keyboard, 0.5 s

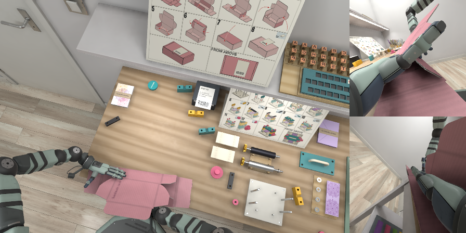R -212 1215 34, -39 91 16, -83 -42 36, 23, tips 47 87 63, 23 121 81, 4 126 89, -15 125 76. L -325 1196 127, 30 73 -62, -94 33 -6, 81, tips 103 -3 28, 22 -122 80, 3 -130 85, -15 -122 82. Base. Camera 1980, -1 94 35, 100 1 0

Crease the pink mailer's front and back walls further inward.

R> x1 ring -1 -1 2 L> index 3 -5 -6 middle -1 -5 -6 ring -4 -11 -12
